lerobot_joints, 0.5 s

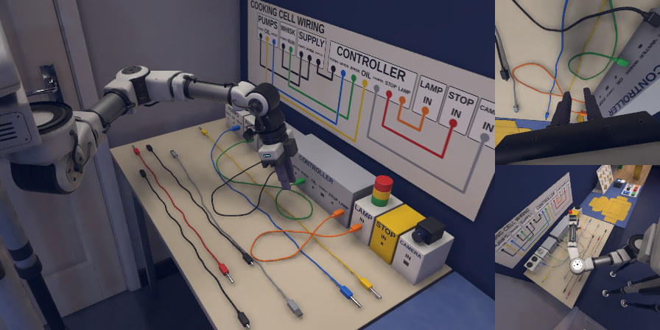R joints -50 92 85 110 -93 -74 -3, 748 -106 117, 19 -29 -94, 85 53 1, 24. Torso joints 583. Base. Camera 237 -749 715, 43 71 -56, 86 -52 0
{"j1.pos": -50.0, "j2.pos": 92.4, "j3.pos": 85.2, "j4.pos": 110.2, "j5.pos": -92.6, "j6.pos": -73.7, "j7.pos": -2.8, "grip.pos": 22, "t1.pos": 583.3, "forward.pos": 0.0, "left.pos": 0.0, "turn_left.pos": 0.0}

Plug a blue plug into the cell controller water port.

{"j1.pos": -33.1, "j2.pos": 92.4, "j3.pos": 85.3, "j4.pos": 104.6, "j5.pos": -94.1, "j6.pos": -73.8, "j7.pos": 3.6, "grip.pos": 22, "t1.pos": 583.0, "forward.pos": 0.2, "left.pos": 0.1, "turn_left.pos": 0.0}
